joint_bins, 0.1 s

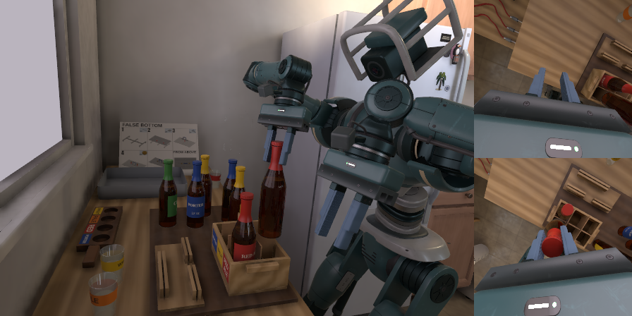R joints 116 13 -90 103 -78 78 51, 392 65 1137, 23 21 -95, 64 -77 -1, 30. L joints 98 78 -80 126 -95 93 59, 404 329 1084, 34 5 -94, 20 -98 1, 30. Torso joints 415. Base. Camera 670 688 1291, -28 -93 -23, -96 27 6

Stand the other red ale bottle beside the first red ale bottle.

126 128 126 129 126 126 129 3 128 128 128 128 128 128 128 71 128 128 128 128
